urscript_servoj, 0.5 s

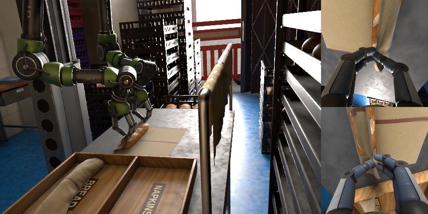R joints -20 -21 105 11 -111 23, 272 -140 61, 18 -1 -98, 98 -4 18, 0, tips 0 -5 143, 12 7 146, -12 6 145. L joints -36 -14 99 17 -110 36, 277 57 60, 17 -1 -99, -98 3 -17, 0, tips 0 6 143, 12 -6 145, -12 -7 145. Torso joints 812. Base. Camera 717 -1063 470, -29 91 -29, 96 28 -8
servoj([-0.3486, -0.3727, 1.8264, 0.1978, -1.9288, 0.4090]) # right
rq_move(255) # right
set_thumb([0.000, -0.005, 0.143]) # right
set_index([0.012, 0.007, 0.146]) # right
set_middle([-0.012, 0.006, 0.145]) # right
servoj([-0.6245, -0.2514, 1.7302, 0.3027, -1.9114, 0.6306]) # left
rq_move(255) # left
set_thumb([0.000, 0.006, 0.143]) # left
set_index([0.012, -0.006, 0.145]) # left
set_middle([-0.012, -0.007, 0.145]) # left
set_torso([0.812])
set_base([0.000, 0.000, 0.0000])

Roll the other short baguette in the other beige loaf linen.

servoj([-0.3399, -0.3599, 1.8153, 0.1931, -1.9318, 0.4002]) # right
set_thumb([0.000, 0.003, 0.139]) # right
set_index([0.012, -0.002, 0.142]) # right
set_middle([-0.012, -0.001, 0.142]) # right
servoj([-0.6123, -0.2396, 1.7199, 0.2960, -1.9160, 0.6185]) # left
set_thumb([0.000, -0.003, 0.139]) # left
set_index([0.012, 0.002, 0.142]) # left
set_middle([-0.012, 0.001, 0.142]) # left
